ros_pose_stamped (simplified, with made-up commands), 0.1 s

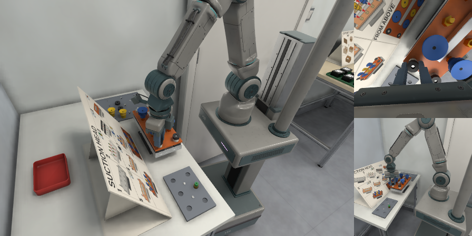R 446 111 112, 0 0 -100, -64 -77 0, 24. Base. Camera 586 590 621, -30 -72 -63, -94 33 7
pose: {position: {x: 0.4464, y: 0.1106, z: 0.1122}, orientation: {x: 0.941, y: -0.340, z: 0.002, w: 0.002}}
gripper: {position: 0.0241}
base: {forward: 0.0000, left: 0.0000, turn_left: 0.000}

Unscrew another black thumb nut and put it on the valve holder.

pose: {position: {x: 0.4462, y: 0.1107, z: 0.1118}, orientation: {x: 0.996, y: -0.085, z: 0.000, w: 0.000}}
gripper: {position: 0.0000}
